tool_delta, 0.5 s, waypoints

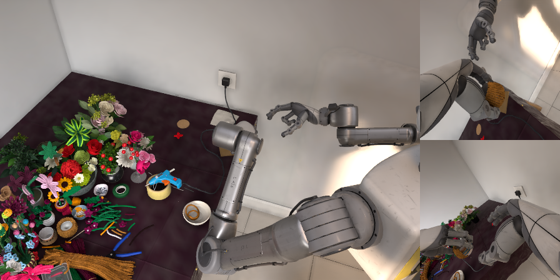R 244 918 995, -85 37 -37, -42 -4 91, 77, tips 11 4 134, 26 98 136, 7 98 135, -11 43 71. L 113 961 929, -13 93 34, -69 16 -70, 53, tips 13 -16 134, 26 -85 135, 7 -86 135, -12 -47 60. Camera 1176, 0 71 71, 100 0 0

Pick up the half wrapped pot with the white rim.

R500500500500500499501t500500500i500500500m500500500r500500500 L514445496506503516485t501485498i499508499m500508498r500500500
